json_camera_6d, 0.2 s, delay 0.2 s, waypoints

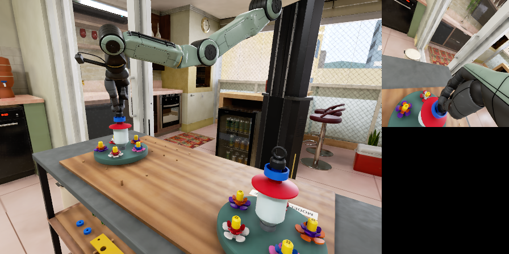R -295 -74 745, -3 96 27, -24 -27 93, 0, tips 14 54 145, 27 56 147, 2 63 148, -13 52 67. Base. Camera 345, 3 -96 -26
{"arm": {"position": [-0.295, -0.074, 0.745], "rotation": [-0.971, 0.036, -0.238, -0.239, -0.269, 0.933], "gripper": 0.000, "thumb": [0.014, 0.054, 0.145], "index": [0.027, 0.056, 0.147], "middle": [0.002, 0.063, 0.148], "ring": [-0.013, 0.052, 0.067]}, "base": [0.000, 0.000, 0.000]}

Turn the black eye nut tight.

{"arm": {"position": [-0.293, -0.072, 0.747], "rotation": [-0.968, 0.040, -0.249, -0.251, -0.257, 0.933], "gripper": 0.025, "thumb": [0.019, 0.032, 0.148], "index": [0.030, 0.078, 0.149], "middle": [0.007, 0.081, 0.149], "ring": [-0.013, 0.049, 0.077]}, "base": [0.000, 0.000, 0.000]}
